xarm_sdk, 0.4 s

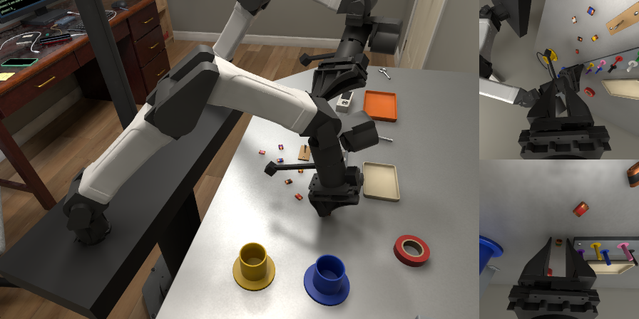R 490 -52 813, 33 -2 -94, 6 100 0, 28. L 422 113 986, -12 -81 -58, 48 46 -74, 17. Camera 517 -544 1389, -31 68 -66, 93 36 -6
right.set_servo_cartesian([490.5, -52.0, 813.4, -179.8, 19.3, 176.5])
right.set_gripper_position(314)
left.set_servo_cartesian([422.4, 113.0, 986.2, -128.1, 19.6, 156.9])
left.set_gripper_position(188)

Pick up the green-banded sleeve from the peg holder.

right.set_servo_cartesian([490.6, -51.3, 813.4, -179.8, 19.3, 176.5])
right.set_gripper_position(99)
left.set_servo_cartesian([422.5, 113.1, 986.2, -128.0, 19.5, 157.0])
